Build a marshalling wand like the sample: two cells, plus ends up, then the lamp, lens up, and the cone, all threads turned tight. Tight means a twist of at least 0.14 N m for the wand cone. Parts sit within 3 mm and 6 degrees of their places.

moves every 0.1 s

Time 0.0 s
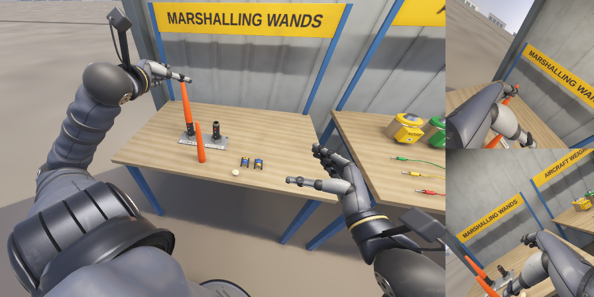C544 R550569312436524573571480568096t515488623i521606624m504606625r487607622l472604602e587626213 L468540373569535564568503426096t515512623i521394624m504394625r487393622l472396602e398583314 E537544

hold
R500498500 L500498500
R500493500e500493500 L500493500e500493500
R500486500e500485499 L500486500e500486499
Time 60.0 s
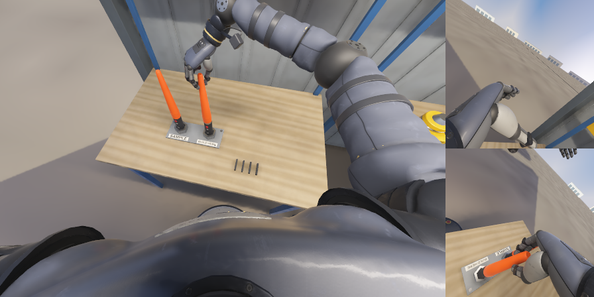C564 R483600365500600500407500463013t515531624i523561625m506557625r490543556l478542551e566557330 L376534312503534594600503496096t515512623i521394624m504394625r487393622l472396602e369577221 E492564

R500499499
R503498494502500501500e511497499
R507497489505500502500t502512497i499492497m500497499e522497497
R509498485506500503500t502509498m500498500e527500495
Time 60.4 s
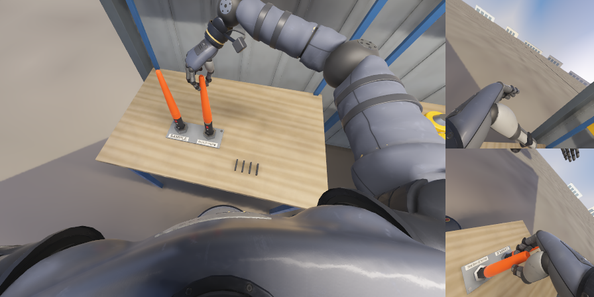C564 R484599362498600505407500463014t515530624i524561625m506557625r490543556l478542551e571557329 L376534312503535594600503496096t515512623i521394624m504394625r487393622l472396602e369577220 E492564

R509499485505500504500
R506500491
Rt501510497i499493498
R499500500500500500500
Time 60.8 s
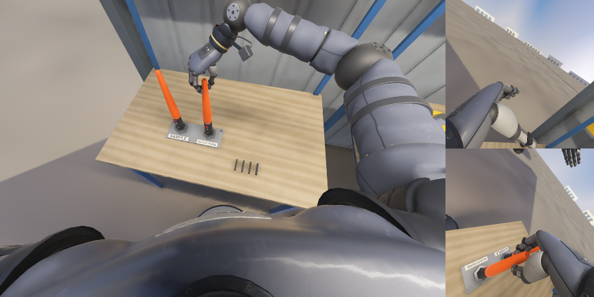C564 R486599359495600509407499463014t515530624i524561625m506557625r490543556l478542551e577557328 L376534312503534594600503496096t515512623i521394624m504394625r487393622l472396602e369577221 E492564

Rt501513497i498492498m500497499
Rt502513496i498491497m499496498
Rt502514496i498490497
hold
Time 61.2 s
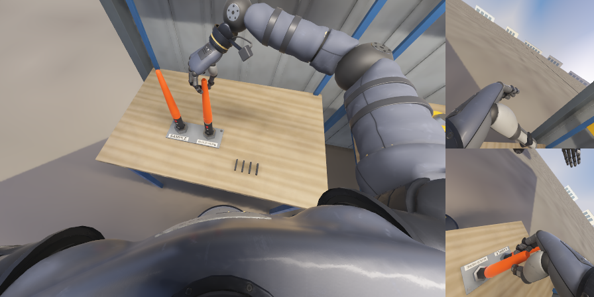C564 R486599359495600509407499463013t515531624i524561626m506557625r490543556l478542551e577557327 L376534312503534594600503496096t515512623i521394624m504394625r487393622l472396602e369577221 E492564

hold
R500500501
hold
hold
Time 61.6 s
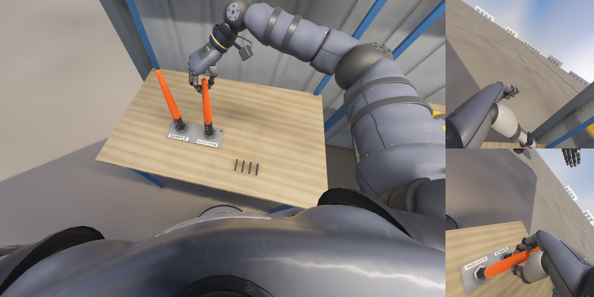C564 R486599359495600509407499463013t515531624i524561626m506557625r490543556l478542551e577557327 L376534312503535594600503496096t515512623i521394624m504394625r487393622l472396602e369577221 E492564

hold
R500500499
R500501498500500501500
R499502498
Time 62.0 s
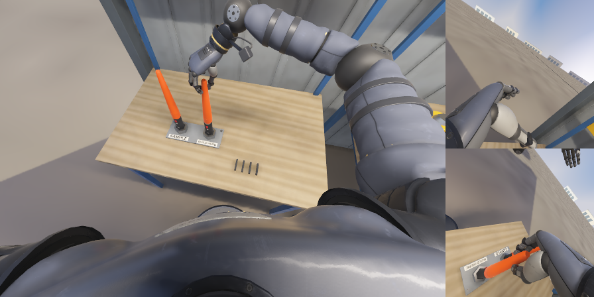C564 R486599359495599509407498463013t515531624i524561626m506557625r490543556l478542551e577558327 L376534312503535594600503496096t515512623i521394624m504394625r487393622l472396602e369577221 E492564

R499502500
R498502504
R497501507
R496500507498500499500
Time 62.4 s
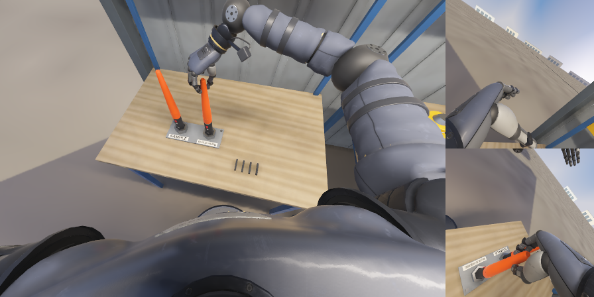C564 R485600361495600508407498463013t515531624i524561626m506557625r490543556l478542551e576558328 L376534312503535594600503496096t515512623i521394624m504394625r487393622l472396602e369577221 E492564

R496501507497500498500
R497501508497500498500
R497502508496500497500
R497501507496500497500
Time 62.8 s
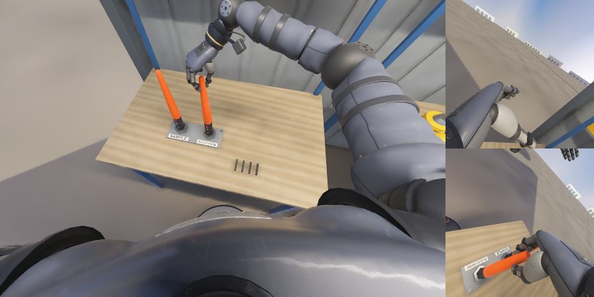C564 R484601364498600502407499463013t515531624i524561626m506557625r490543556l478542551e570558329 L376534312503535594600503496096t515512623i521394624m504394625r487393622l472396602e369577221 E492564

R498502506497500498500t501511497i498491497m501498499
Rt500509498i498492497m501499499
hold
R501499500
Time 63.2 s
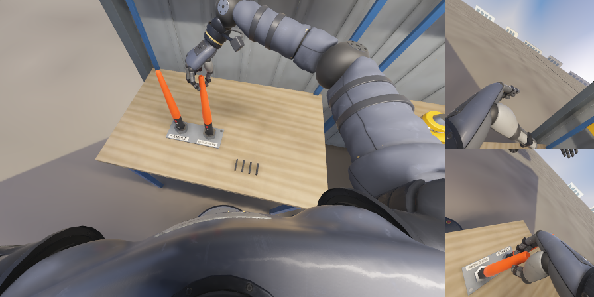C564 R483601365500600500407500463014t514530624i523561625m507557625r490543556l478542551e567558329 L376534312503535594600503496096t515512623i521394624m504394625r487393622l472396602e369577221 E492564

hold
hold
hold
R499499500
hold
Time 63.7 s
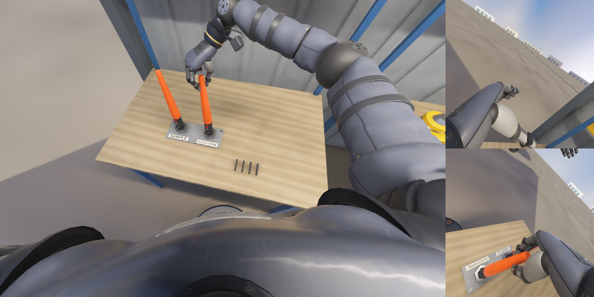C564 R483601365500600500407500463014t514530625i523561625m507557625r490543556l478542551e567558329 L376534312503535594600503496096t515512623i521394624m504394625r487393622l472396602e369577221 E492564

hold
R500499500
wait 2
R500500500500504500500
R500500500499509500500t502511497
R501500500499519500500t502510498
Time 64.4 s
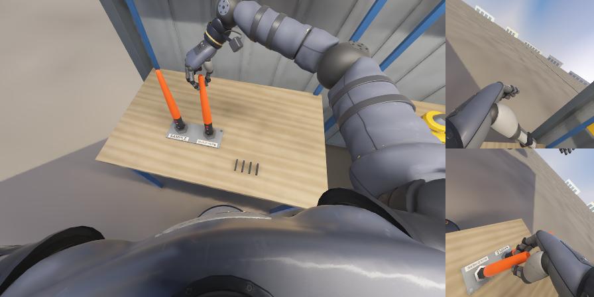C564 R483601365500600500405500469014t514530624i523561625m507558625r490543556l478542551e568558329 L376534312503535594600503496096t515512623i521394624m504394625r487393622l472396602e369577221 E492564

R502500500500528500500i499493498e524494497
R502500500500535500500
R502500500500539500500
R501500500500540500500
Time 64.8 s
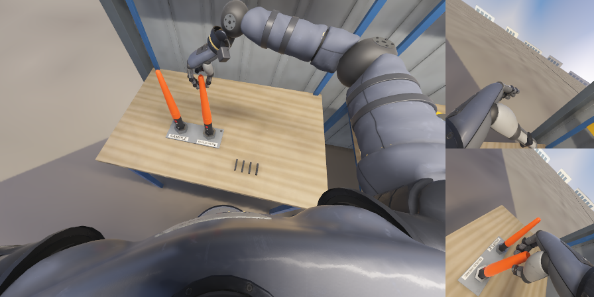C564 R483601365500600500401500510014t514530625i524561625m507558625r490543556l478542551e578554327 L376534312503534594600503496096t515512623i521394624m504394625r487393622l472396602e369577221 E492564

R501500500500540500500
R501500500500540500500
R501500500500541500500
R501500500500543501500
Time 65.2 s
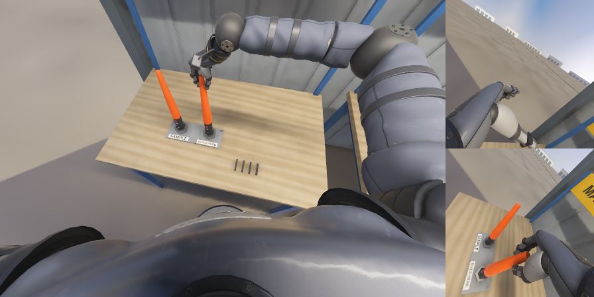C564 R484601365501600500423500564014t514530625i524561625m507558625r490543556l478542551e580549327 L376534312503534594600503496096t515512623i521394624m504394625r487393622l472396602e369577221 E492564

R501501499500546501500t504512496i499491497m499496499
R501500499500550500500t504513496
R500500499500553499500t504514496i498490497
R500500499500554499500t504513496m500496498e453499506
